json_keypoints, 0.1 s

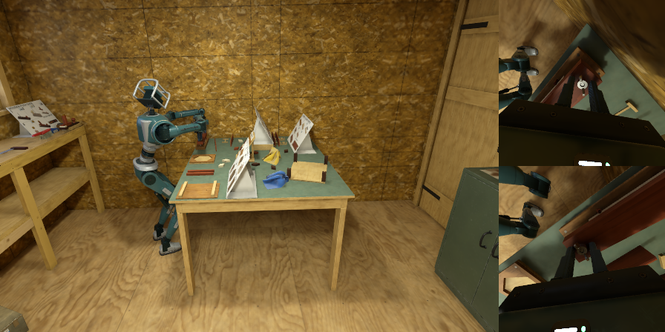R 439 116 94, 1 0 -100, 76 65 0, 28. L 560 334 94, 0 0 -100, 100 0 0, 27. Base. Camera -397 -2262 839, 46 80 -38, 86 -50 -2
{"right": {"points": [438.5, 116.2, 213.8, 421.1, 99.9, 93.7, 457.5, 131.2, 93.8]}, "left": {"points": [560.4, 334.3, 214.2, 583.4, 334.1, 94.1, 536.4, 334.0, 94.3]}, "base": [0.0, 0.0, 0.000]}

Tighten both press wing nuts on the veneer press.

{"right": {"points": [438.5, 116.1, 214.0, 431.2, 108.5, 94.0, 447.4, 122.5, 94.0]}, "left": {"points": [560.3, 334.3, 214.3, 570.1, 334.0, 94.3, 549.5, 334.0, 94.3]}, "base": [0.0, 0.1, 0.000]}
